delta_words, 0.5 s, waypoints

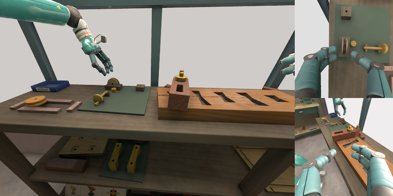R 300 44 213, -76 44 48, 53 0 85, 37, tips 0 -28 145, 12 26 146, -12 26 146. L -199 124 514, 43 90 -4, -12 1 -99, 35, tips 0 27 146, 12 -26 147, -12 -26 147. Base. Head 33 28. Camera 224, 0 47 88, 100 0 0

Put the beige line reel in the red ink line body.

R right 0 close 1t500500500i500500500m500500500 L right 14 down 36 near 5 tipaway 1 open 1t500500500i500500500m500500500 B500500500 E499500
